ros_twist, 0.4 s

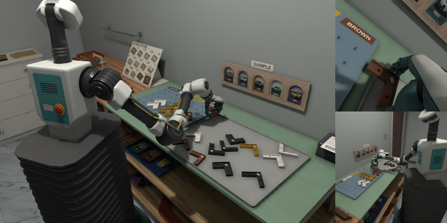R 523 -489 61, 2 -1 -100, 87 -50 2, 69, tips 15 6 125, 24 90 126, 6 90 125, -10 42 56, -22 42 51. Base. Camera -708 -773 754, 80 36 -47, 38 -92 -6

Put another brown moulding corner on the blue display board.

twist: {linear: {x: 0.034, y: 0.096, z: 0.000}, angular: {x: -0.01, y: 0.01, z: 0.74}}
gripper: {position: 0.054}
thumb: {thumb_x: 0.000, thumb_y: 0.000, thumb_z: 0.000}
index: {index_x: 0.000, index_y: 0.000, index_z: 0.000}
middle: {middle_x: 0.000, middle_y: 0.000, middle_z: 0.000}
ring: {ring_x: 0.000, ring_y: 0.000, ring_z: 0.000}
little: {little_x: 0.000, little_y: 0.000, little_z: 0.000}
cmd_vel: {linear: {x: 0.000, y: 0.000}, angular: {z: 0.000}}
